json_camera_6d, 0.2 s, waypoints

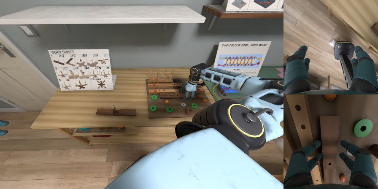R 318 5 704, 0 64 77, 1 77 -64, 47, tips 19 -32 131, 19 31 131, -19 31 131, -19 -31 131. L -498 136 278, 0 63 77, 80 -46 38, 112, tips 19 66 131, 19 -66 131, -19 -66 131, -19 66 131. Base. Head -37 51. Camera 584, 0 -63 -77
{"right": {"position": [0.318, 0.005, 0.704], "rotation": [1.000, -0.002, 0.006, 0.005, 0.770, -0.638], "gripper": 0.047, "thumb": [0.019, -0.032, 0.131], "index": [0.019, 0.031, 0.131], "middle": [-0.019, 0.031, 0.131], "ring": [-0.019, -0.031, 0.131]}, "left": {"position": [-0.498, 0.136, 0.278], "rotation": [-0.596, -0.621, 0.509, 0.803, -0.461, 0.378], "gripper": 0.112, "thumb": [0.019, 0.066, 0.131], "index": [0.019, -0.066, 0.131], "middle": [-0.019, -0.066, 0.131], "ring": [-0.019, 0.066, 0.131]}, "base": [0.000, 0.000, 0.000], "head": [-0.639, 0.885]}

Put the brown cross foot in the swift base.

{"right": {"position": [0.318, 0.010, 0.710], "rotation": [1.000, 0.003, 0.000, -0.002, 0.772, -0.636], "gripper": 0.047, "thumb": [0.019, -0.032, 0.131], "index": [0.019, 0.031, 0.131], "middle": [-0.019, 0.031, 0.131], "ring": [-0.019, -0.031, 0.131]}, "left": {"position": [-0.498, 0.136, 0.278], "rotation": [-0.596, -0.622, 0.508, 0.803, -0.461, 0.378], "gripper": 0.112, "thumb": [0.019, 0.066, 0.131], "index": [0.019, -0.066, 0.131], "middle": [-0.019, -0.066, 0.131], "ring": [-0.019, 0.066, 0.131]}, "base": [0.000, 0.000, 0.000], "head": [-0.638, 0.885]}
